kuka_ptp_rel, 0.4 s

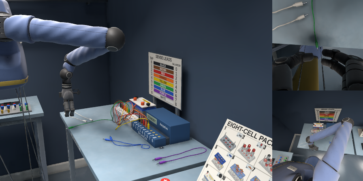R joints 84 28 -120 138 -71 -25 -73, 383 -115 94, -4 -1 -100, 0 -100 1, 22, tips 0 -23 159, 15 21 160, -15 21 160. Torso joints 930. Base. Camera 89 -1854 690, 39 89 -25, 91 -41 -2

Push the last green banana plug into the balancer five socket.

PTP_REL {A1 -2.86, A2 -0.36, A3 -1.19, A4 -2.20, A5 1.08, A6 -3.15, A7 -13.09}
GRIP(21.8)
